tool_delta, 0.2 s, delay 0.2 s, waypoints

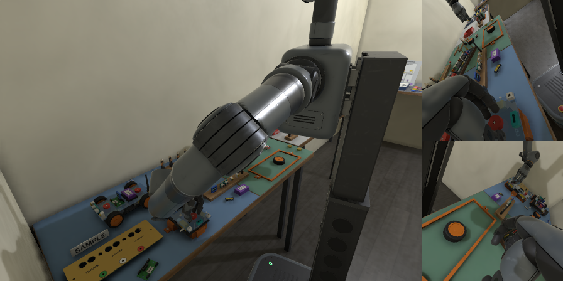R 315 511 1168, 0 100 -1, -59 -1 -80, 31, tips 17 14 109, 27 79 110, 6 44 75, -13 40 67. L -82 563 611, 0 100 1, -47 1 -88, 28, tips 17 -25 123, 26 -69 124, 6 -69 124, -13 -40 67. Base. Camera 632, -1 42 91, 100 4 0

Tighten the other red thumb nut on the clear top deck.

R500499500500500499500t500500500i500500500m500500500r500500500 L501500502499500500501t500500500i500500500m500500500r500500500 B500500500
